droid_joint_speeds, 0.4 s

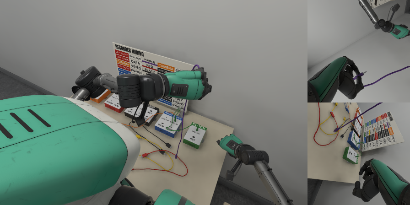R joints 64 79 -75 110 85 -34 -47, 506 -298 183, 43 -19 -88, 40 91 0, 10, tips 17 29 107, 18 65 108, 7 44 74, -10 40 66, -22 40 59. L joints 98 10 -56 121 36 -86 -21, 393 -122 605, 98 1 -20, -1 100 1, 0, tips 18 -36 106, 19 -55 108, 7 -45 63, -10 -43 56, -22 -42 51. Torso joints 320. Base. Camera -27 -218 917, 61 36 -70, 50 -87 -1

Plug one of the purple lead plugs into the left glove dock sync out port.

[0.03, 0.00, -0.03, 0.00, 0.01, 0.00, 0.00, 0.90, 0.000, 0.000, 0.000, 0.000, 0.000, 0.000, 0.000, 0.000, 0.000, 0.000, 0.000, 0.000, 0.000, 0.000, 0.000, 0.47, 0.04, 0.02, -0.34, 0.41, 0.13, -0.01, 1.00, 0.000, 0.000, 0.000, 0.000, 0.000, 0.000, 0.000, 0.000, 0.000, 0.000, 0.000, 0.000, 0.000, 0.000, 0.000, -0.002, 0.000, 0.000, 0.000]
